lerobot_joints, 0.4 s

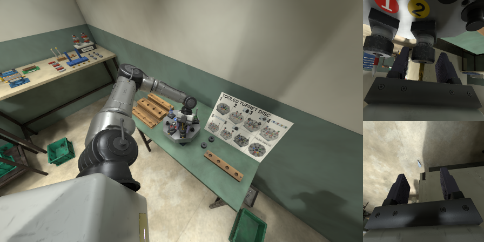R joints 108 89 -90 132 102 -103 6, 322 -411 401, 0 0 -100, 62 -79 0, 61. L joints 43 88 -75 101 116 -76 57, 297 486 148, -32 -47 -82, 83 -56 0, 53. Torso joints 432. Base. Head 75 52. Camera 179 73 769, 16 60 -78, 97 -25 0
{"right_j1.pos": 108.0, "right_j2.pos": 89.4, "right_j3.pos": -90.4, "right_j4.pos": 132.0, "right_j5.pos": 102.2, "right_j6.pos": -102.9, "right_j7.pos": 5.9, "right_grip.pos": 64, "left_j1.pos": 43.3, "left_j2.pos": 88.0, "left_j3.pos": -74.6, "left_j4.pos": 100.6, "left_j5.pos": 115.7, "left_j6.pos": -75.8, "left_j7.pos": 57.0, "left_grip.pos": 57, "t1.pos": 431.8, "forward.pos": 0.0, "left.pos": 0.0, "turn_left.pos": 0.0, "pan.pos": 75.3, "tilt.pos": 51.5}

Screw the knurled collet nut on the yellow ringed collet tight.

{"right_j1.pos": 108.2, "right_j2.pos": 89.3, "right_j3.pos": -90.3, "right_j4.pos": 131.9, "right_j5.pos": 102.3, "right_j6.pos": -103.0, "right_j7.pos": 6.0, "right_grip.pos": 64, "left_j1.pos": 40.4, "left_j2.pos": 96.8, "left_j3.pos": -79.6, "left_j4.pos": 106.4, "left_j5.pos": 129.0, "left_j6.pos": -50.0, "left_j7.pos": 76.8, "left_grip.pos": 57, "t1.pos": 430.6, "forward.pos": 0.0, "left.pos": 0.0, "turn_left.pos": 0.0, "pan.pos": 75.3, "tilt.pos": 51.5}
